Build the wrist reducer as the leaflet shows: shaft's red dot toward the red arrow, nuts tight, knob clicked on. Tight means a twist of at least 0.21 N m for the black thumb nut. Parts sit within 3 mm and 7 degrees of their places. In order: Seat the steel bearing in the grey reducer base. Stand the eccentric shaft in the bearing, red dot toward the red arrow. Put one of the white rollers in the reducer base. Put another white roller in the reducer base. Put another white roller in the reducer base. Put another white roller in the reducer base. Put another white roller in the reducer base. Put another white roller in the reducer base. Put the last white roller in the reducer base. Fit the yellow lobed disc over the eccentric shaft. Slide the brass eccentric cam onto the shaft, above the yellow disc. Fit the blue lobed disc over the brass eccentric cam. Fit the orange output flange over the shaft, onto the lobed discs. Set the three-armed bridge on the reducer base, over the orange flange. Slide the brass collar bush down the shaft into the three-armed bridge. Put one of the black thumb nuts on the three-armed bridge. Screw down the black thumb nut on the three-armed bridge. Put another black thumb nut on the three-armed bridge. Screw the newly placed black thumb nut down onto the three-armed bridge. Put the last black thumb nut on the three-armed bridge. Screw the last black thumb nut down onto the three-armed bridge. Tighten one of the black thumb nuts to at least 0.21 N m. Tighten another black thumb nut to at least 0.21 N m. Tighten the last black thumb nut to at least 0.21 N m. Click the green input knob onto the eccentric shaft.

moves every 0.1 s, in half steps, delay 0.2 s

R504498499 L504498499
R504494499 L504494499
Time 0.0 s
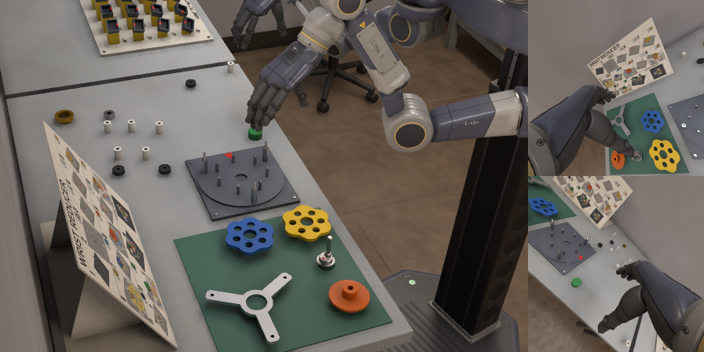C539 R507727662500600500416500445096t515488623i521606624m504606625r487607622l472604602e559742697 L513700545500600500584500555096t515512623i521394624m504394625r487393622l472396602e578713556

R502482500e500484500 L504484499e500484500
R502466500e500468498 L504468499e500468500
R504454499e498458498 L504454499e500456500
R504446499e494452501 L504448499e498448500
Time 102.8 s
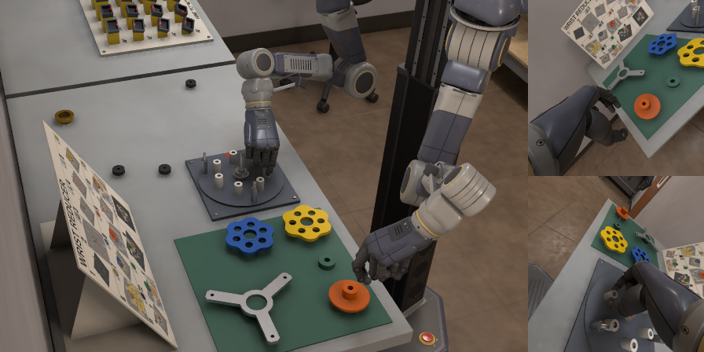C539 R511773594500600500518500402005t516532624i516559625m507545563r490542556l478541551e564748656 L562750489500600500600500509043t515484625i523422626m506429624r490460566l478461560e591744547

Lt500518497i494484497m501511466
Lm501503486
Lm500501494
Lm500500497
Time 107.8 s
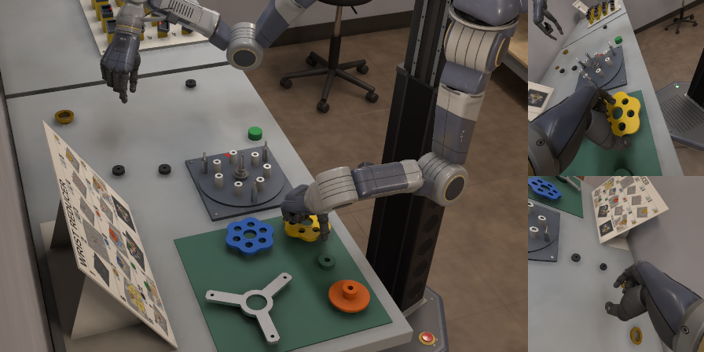C539 R428750632500600500475500403019t515523624i515571625m506544574r490540566l478539560e497736668 L534776550514598511561500421050t515498624i515409626m506457574r490460566l478461560e601750560

Lt500499500i500502500
Lt500496500i500506500m500500499l501500499
Lt500491500i500511500m500500497r500500497l501500498
Lt501487500i501513500l501500497
Lm500500497r500500497
Lt500486500i501513500m500500497r500500497l500500497
Lm500500497r500500497
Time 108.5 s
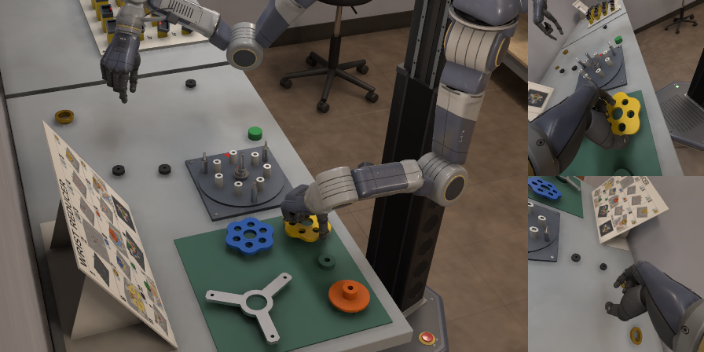C539 R428750632500600500475500403019t515523624i515571625m506544574r490540566l478539560e497736668 L534776550514598511561500421043t515493624i515414625m506457572r490460564l479461558e601750560

Lm500500497r500500497l500500498
L502496500m500500497r500500497l500499498
L500476502
L496452509m500500497r500499498l500499498
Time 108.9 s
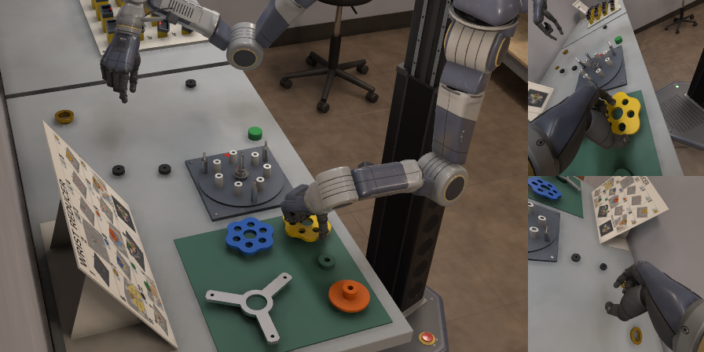C539 R428750632500600500475500403019t515523624i515571625m506544574r490540566l478539560e497736668 L534776550514598511561500421043t515493625i515413625m506456568r490460560l479461555e601750560

L476436530500506500500
L451430556500512500500
R502498500 L432444574500516500500t501487500m500499498r499499499l500499499
L422460584500520500500
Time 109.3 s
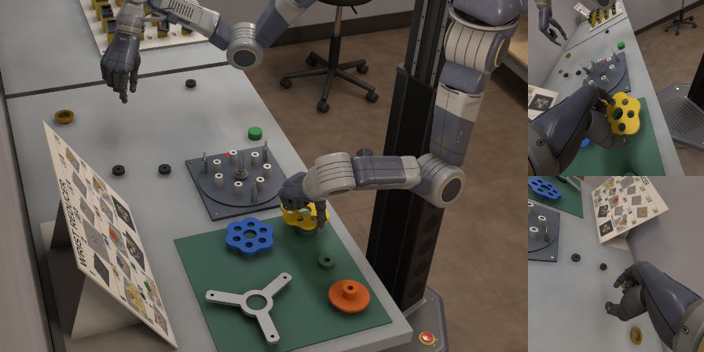C539 R428749632500600500475500403019t515523624i515571625m506544574r490540566l478539560e497736668 L531766553514599510559500420043t515493625i515413625m506456565r491459558l478459552e598749557

L419464589500522500500
L421468591502522502500r500499499
L426480583502518502500
L432494574500514502500
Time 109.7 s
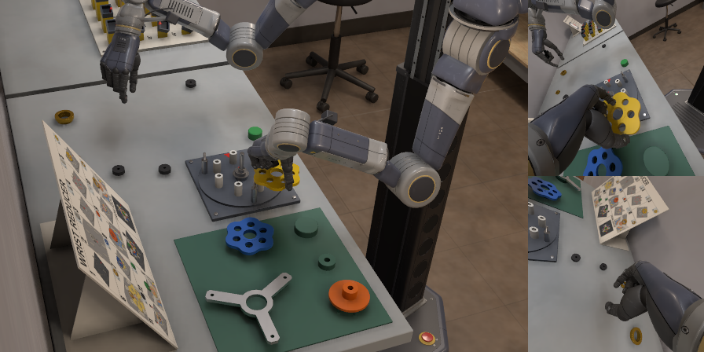C539 R428750632500600500475500403019t515523624i515571625m506544574r490540566l478539560e497736668 L515756571516598507547499412043t515493625i515413625m506455563r490459557l478458551e582743550

L451512556500512502500
L469530535502508502500
L483542518
L492546510
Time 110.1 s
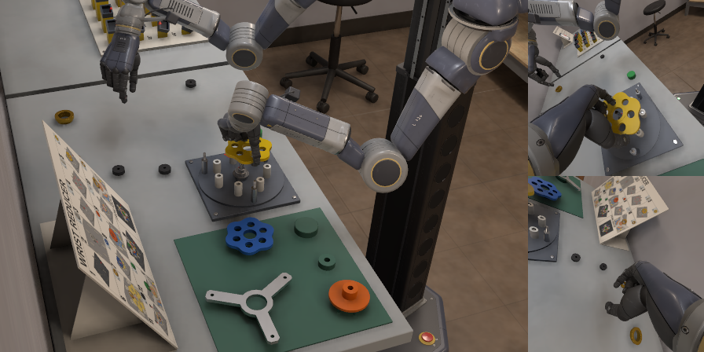C539 R428750632500600500475500403019t515523624i515571625m506544574r490540566l478539560e497736668 L500755588517598506535499406043t515493625i515413625m506455563r490458556l478458551e567735552

L497544505
L500538502
L502522500
hold
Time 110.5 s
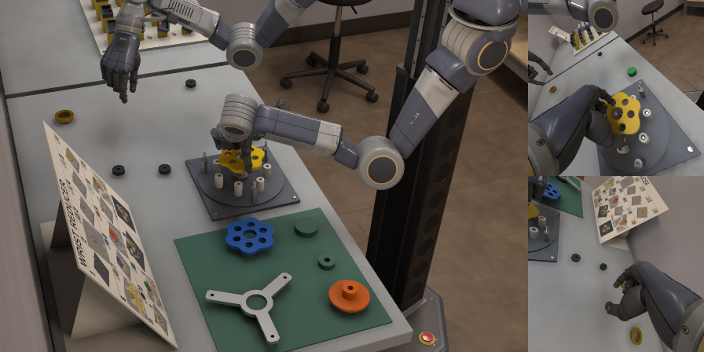C539 R428749632500600500475500403019t515523624i515571625m506544574r490540566l478539560e497736668 L497764591517598507534500406043t515493625i515413625m506455563r490458556l478458551e567736554

hold
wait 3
L504498499
hold
hold
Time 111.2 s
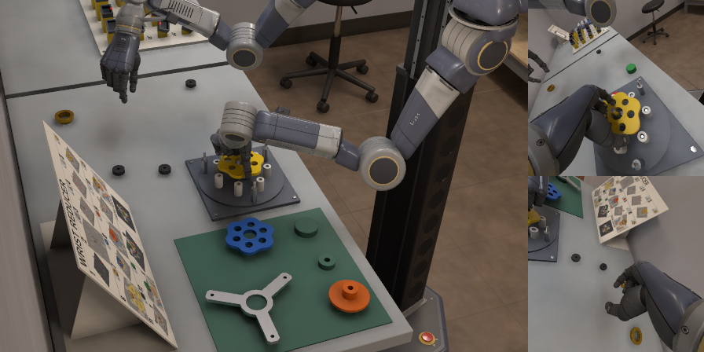C539 R428750632500600500475500403019t515523624i515571625m506544574r490540566l478539560e497736668 L497767591517598507534501406043t515493625i515413625m506455563r490458556l478458551e568736554

hold
L504500501
L502502502498500498500
L502504502
L502506502
L504510499
L504510499
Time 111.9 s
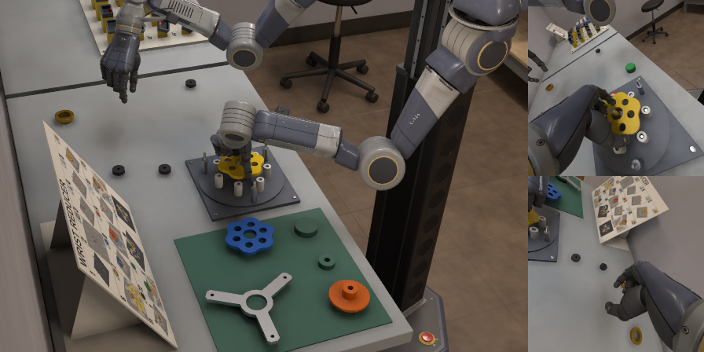C539 R428749632500600500475500403019t515523624i515571625m506544574r490540566l478539560e497736668 L497768591517598506534499406043t515493625i515413625m506455563r490458556l478458551e567736554

L502510500
L502510500
L504508499
L504508499t502487499r500499499
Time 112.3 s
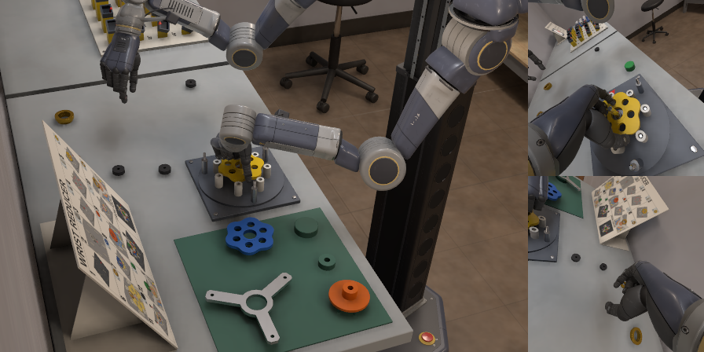C539 R428749632500600500475500403019t515523624i515571625m506544574r490540566l478539560e497736668 L497770591517598506534499406043t515493625i515413625m506455563r490458556l478458551e568737555

L502510500
L502510500
L502506500
hold
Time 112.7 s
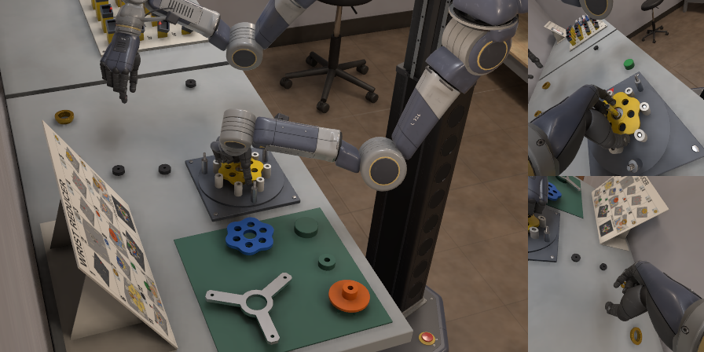C539 R428749632500600500475500403019t515523624i515571625m506544574r490540566l478539560e497736668 L497773591517598506534499406043t516493625i515413625m506455563r490457556l478458551e568737555

hold
L504498501
Rt499497501i501505501m500500504
Rt499486502i502515502m499505523
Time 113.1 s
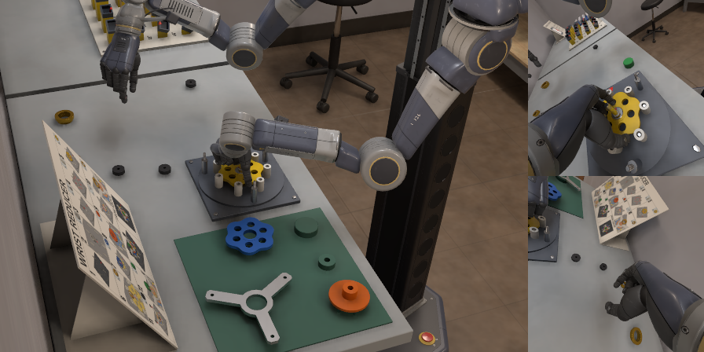C539 R428749632500600500475500403019t515523624i515571625m506544574r490540566l478539560e497736668 L497774591517598506534499406043t516493624i515413625m506455563r490457556l478458551e569737555

Rt500474501i504526501m498528544
Rt500471498i506524498m499551543 Lt499487500
Rt501479496i506518496m501550524
Rt500490497i505509497m502535506
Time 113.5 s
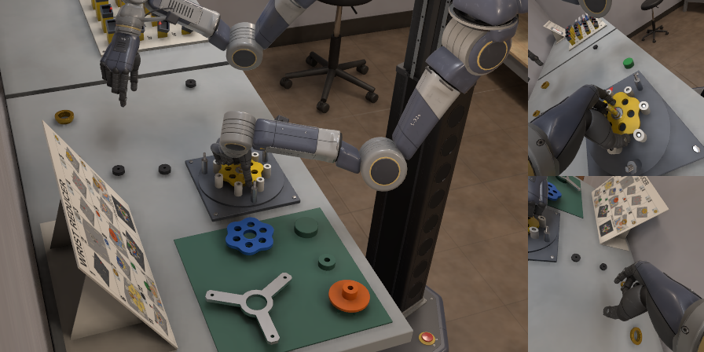C539 R428750632500600500475500403046t515508627i517588628m505550601r490540566l478539560e497736668 L497774591517598506534499406043t516492624i515413625m506455563r490457556l478458551e569737555

Rm501517500
hold
hold
R489506488500514500500t500506502i500501500m500498500 L502498498t501489499i501511500
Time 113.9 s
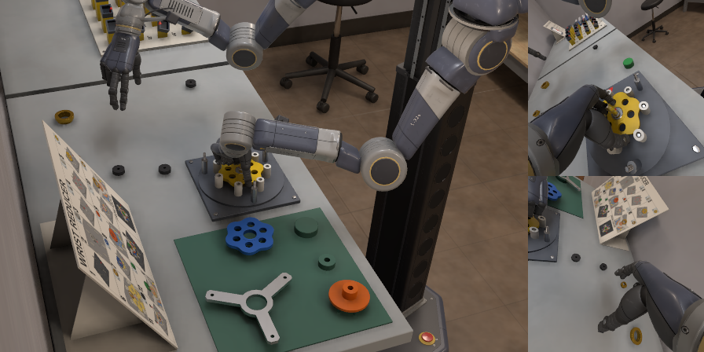C539 R428749632500600500475500403096t515488623i523601626m506604626r490540566l478539560e497736668 L497774591517598506534499406043t515493625i515413625m506455563r490457556l478458551e569737555

R475512477500532500500t500516502i500492500m500489500 L503498497t500495500i500505500
R465518469500552500500t500516501i500491500m500488500 L503500495t500501500i500499500
R457522464500566502500i500491499m500488500 L505500495t500502500i500498500
R457522462500574502500t500508499i500491499m500488500 Lt500503500i500498500
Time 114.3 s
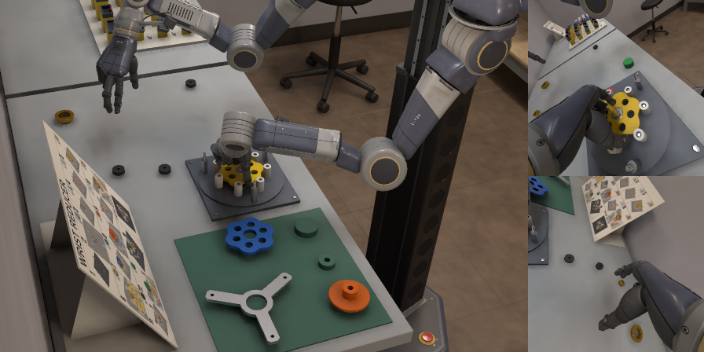C539 R425751630500600500463500407091t515495625i524599626m506602625r490540566l478539560e497736667 L497774591517598506534499406044t515493625i515413625m506455563r490457556l478458551e569737555

R459520462500578502500t500513500i500489500m500488500 L505494497t500504500i500497500
R459520464500578502500t500514500i500488500m500488500 L503472497t500505500i500495500m500501504r500501504l501502502
R460520466500578502500t500511500i500488500m501488500 L503444497t500505500i500495500m500502507r500501503l501502503
R459520464500578502500t500501500i500499500m500499500e482488463 L507410494500498500500i500498500m500502507r500502506l500502506
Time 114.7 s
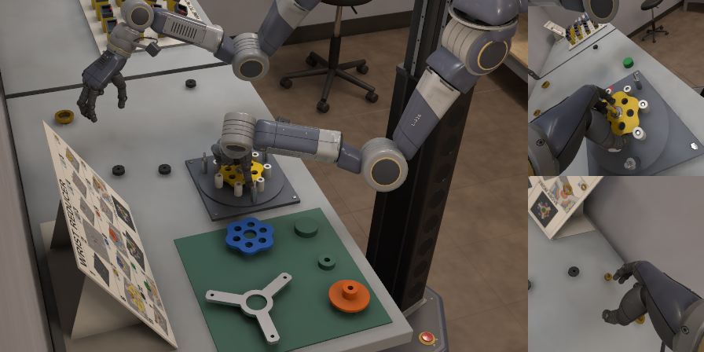C539 R415756622501600500420501440060t515510624i524585625m506586625r490540566l478539560e500739660 L497774590517598506534499406049t515496625i515408625m506455563r490457556l478458551e569737555

R457522462500578502500t501505499i500497499m500497499r500501498l500500498 L513390485500494500500m500500506r500501504
R455522463500574502500t500498500i500499500m500499500r500501500l501500500 L532396456500484502500m500499505
R455524463500568502500t500503500i500496500m500496500 L552416427498474502500r500500502l501500502
R469530472500548502500t499500500r500500501l500500501 L568452406498466502500r500500502
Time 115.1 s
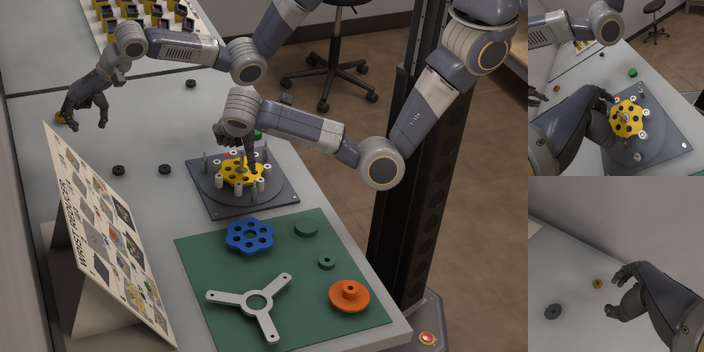C539 R405762614501600500400501495043t515519624i524577625m506578625r490540565l478539559e496737651 L498755588517598506537499407055t515501625i515405625m506458571r490459562l478461557e566735552

R486532485500526502500t500503500i500499500 L575484394499462504500r500500502l501500502
R497520497t500507499i500497500m500497499r500500498l500500498 L578500389497460505500r500500502l500500501
R500502500500502502500t500501500i500499500m500499500r500499500l500499500 L578502389495456503500
R502498502t500498500r500500501l500500501 L576504389495454503500
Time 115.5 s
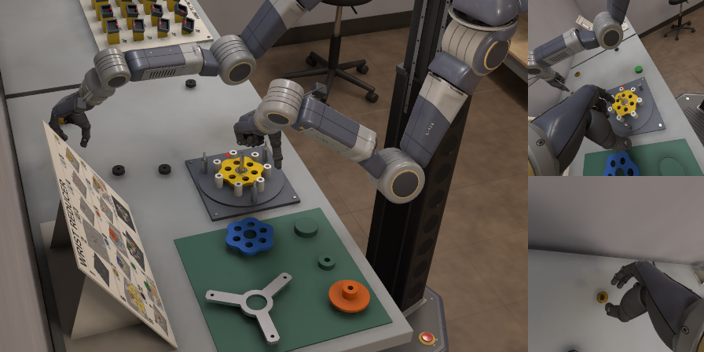C539 R397769608501600499405501531037t515521624i524573625m506574625r490541566l479539559e490730642 L511744568511599508558500419055t515501625i515405625m506457574r490459564l479461559e578740548

Ri500501500l500500501 L576506389495452503500
L576506389494452501500
L578506387494452501500
L576506387494454501500
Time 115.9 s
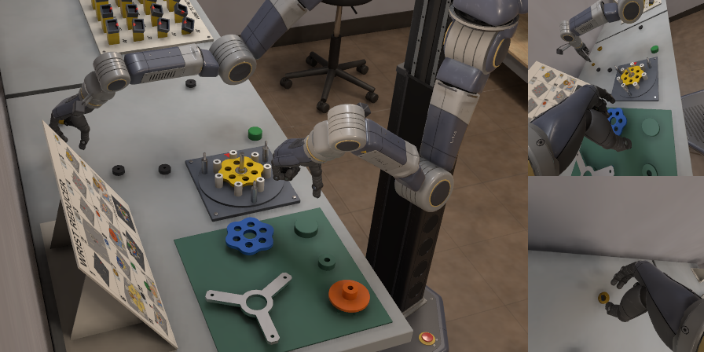C539 R397770608500600500405500532035t515522624i524572625m506573625r490540566l479539560e489730641 L527744544504600508583501444055t515501625i515405625m506457574r490459565l479461560e592746550

L576504389492454502500
L576504389492456500500
L574504390494460499500
L573504392494466499500
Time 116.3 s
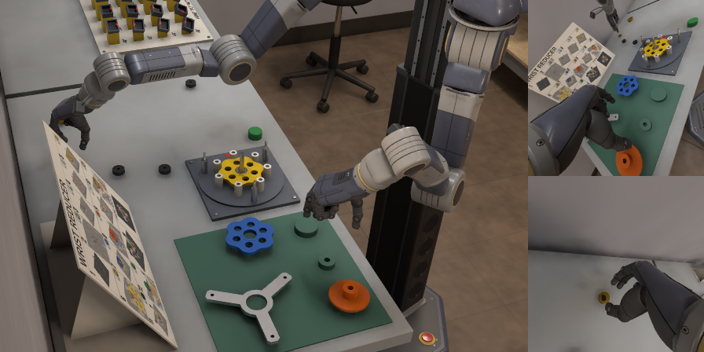C539 R397770608500600500405500532036t515521624i524573625m506573625r490540566l479539560e489730641 L543745519500600505597501477055t515501625i515405625m506457574r490459565l479461560e599747551

L567506402496470499500
L548514430496480499500
L528520459496490501500
L515516484498494500500
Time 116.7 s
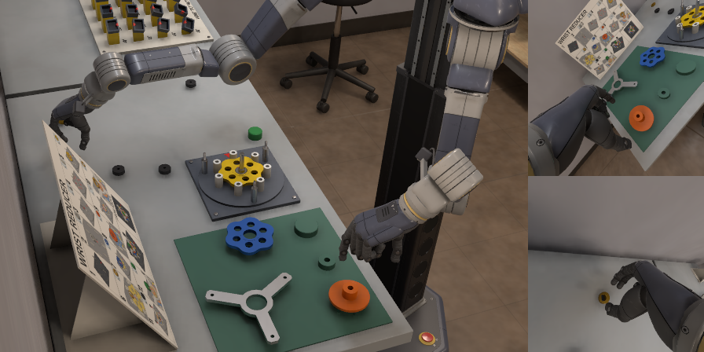C539 R397770608500600500405500532036t515521624i524573625m506573625r490540566l479539560e489730641 L558746495500600501600500504055t515501625i515405625m506457574r490459565l479461560e602746546

hold
hold
hold
L500498500
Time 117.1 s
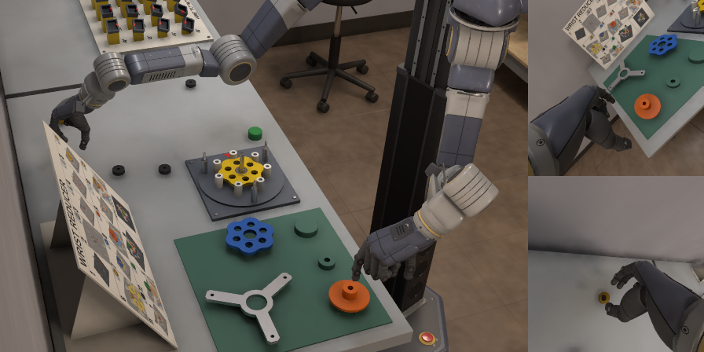C539 R397769608500600500405500532036t515521624i524573625m506573625r490540566l479539560e489730641 L562749489499600500600501510055t515501625i515405625m506457574r490459565l479461560e603746546

hold
hold
R500498502
hold
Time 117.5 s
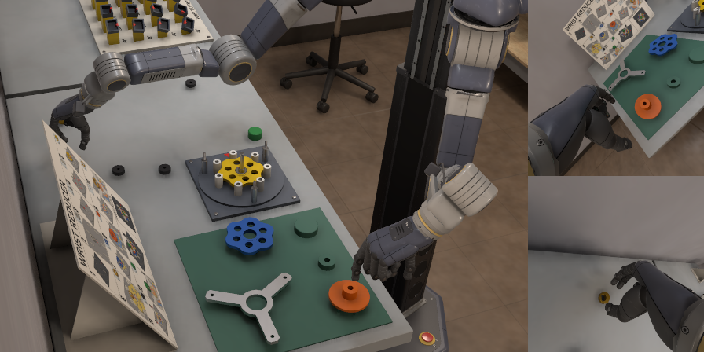C539 R397770608500600500405500532036t515521624i524573625m506573625r490540566l479539560e489730641 L562749489499600500600501510055t515501625i515405625m506457574r490459565l479461560e603746545

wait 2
R501514504500504500500
R501528506500506500500
R503534503500504500500
R502534502500504500500
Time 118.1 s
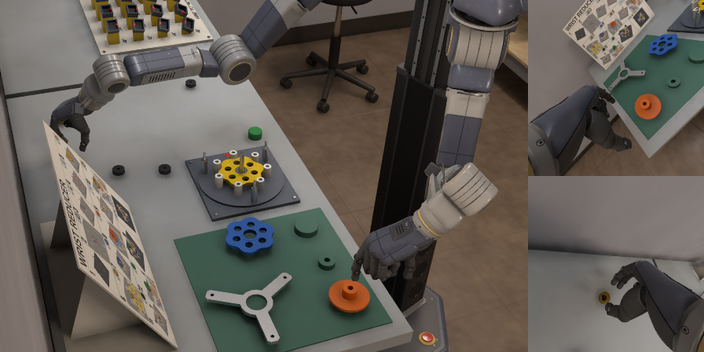C539 R397772608500600500406500533036t515521624i524573625m506573625r490540566l479539560e489730641 L562749489499600500600501510055t515501625i515405625m506457574r490459565l479461560e603746545

R502532502
R502526502
R502514502
hold
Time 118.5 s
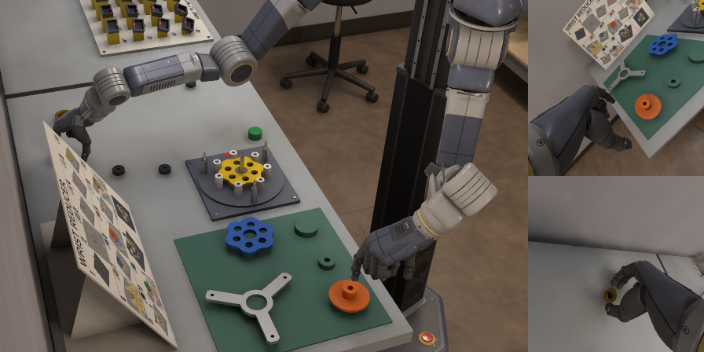C539 R397779609500600500407500536036t515521624i524573625m506573625r490540566l479539560e490730640 L562749489499600500600501510055t515501625i515405625m506457574r490459565l479461560e603746545

hold
Rt500504500i500496500m500495500 L500500502
hold
Rt500504500i500495500m500495500
Rt500503500i500495500m500495500
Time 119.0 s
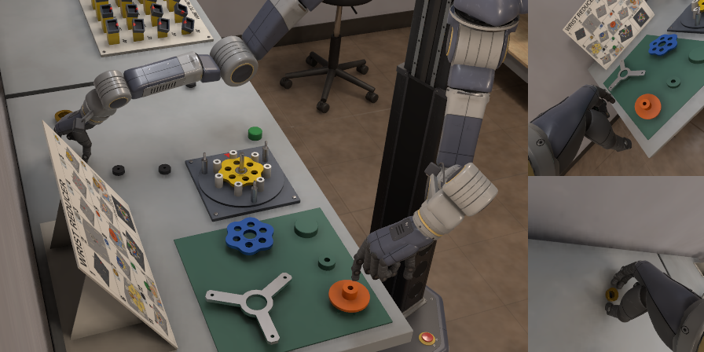C539 R397780609500600500407500536035t515522624i524572625m506572625r490540566l479539560e490730640 L562749489499600500600501510055t515501625i515405625m506457574r490459565l479461560e603746546

Rt500503500i500495500m500495500
Rt500503500i500495500m500495500
Rt500504500i500495500m500498500
Rt500499500i500495500m500501500
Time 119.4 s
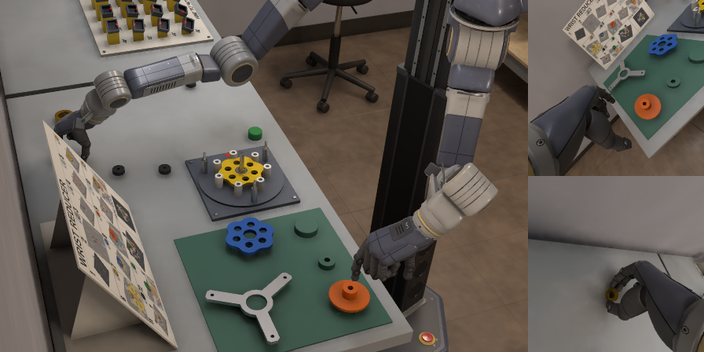C539 R397780609500600500407500536025t515526624i524566625m506565625r490540566l479539560e490730640 L562749489499600500600501510055t515501625i515405625m506457574r490459565l479461560e603746546

Rt500503499i500499499m500498499r500500499
Rt501508498i499497498m500496498r500500497l500500498
Rt501512497i499496498m500495498l501500497
Rt501511498i499496499r500500497
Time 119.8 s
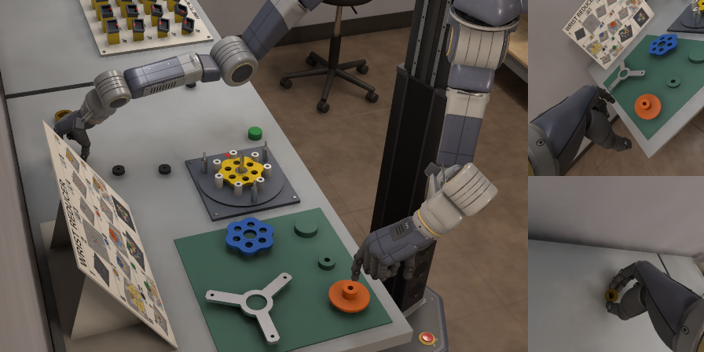C539 R397780609500600500407500536023t515525624i524563626m506564625r490541566l479539560e490730640 L562749489499600500600501510055t515501625i515405625m506457574r490459565l479461560e603746546

Rt501510498r500500497l501501497
R504488501500496500500
R510466500500492500500r500500497l500500498
R532454497500476502500l500500498
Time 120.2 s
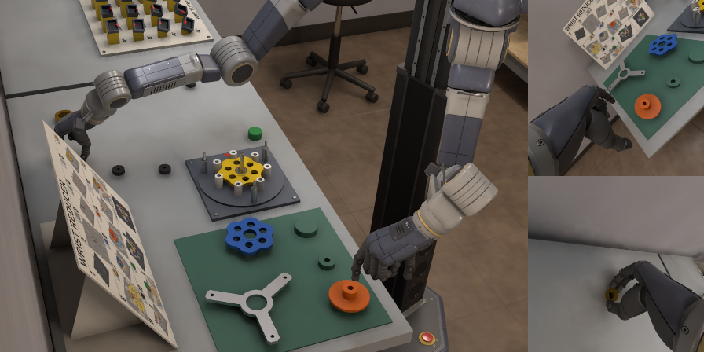C539 R397780608500600500407500535021t515527624i524564625m506563625r490540562l479539556e490730640 L562749489499600500600501510055t515501625i515405625m506457574r490459565l479461560e603746546

R568460492500452502500r499500497l500500498
R590470489500434500500
R592476488502426500500r500501498l500501498e557542547
R585480488502422500500
